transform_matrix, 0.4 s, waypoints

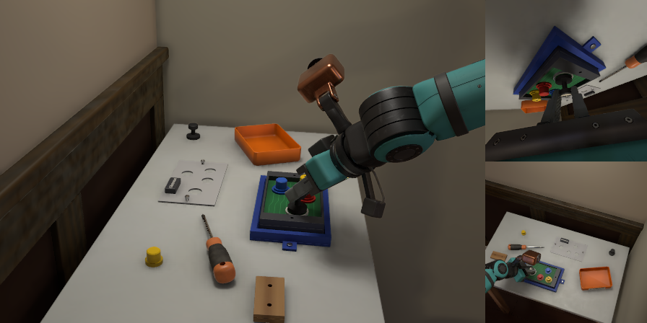R 698 0 66, 63 -27 -73, 40 92 0, 21. Camera 497 747 470, 34 -84 -42, -92 -39 3
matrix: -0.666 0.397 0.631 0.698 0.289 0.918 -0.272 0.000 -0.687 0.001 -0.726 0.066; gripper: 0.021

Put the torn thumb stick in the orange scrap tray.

matrix: -0.666 0.400 0.629 0.699 0.293 0.916 -0.273 -0.001 -0.686 0.002 -0.728 0.078; gripper: 0.000
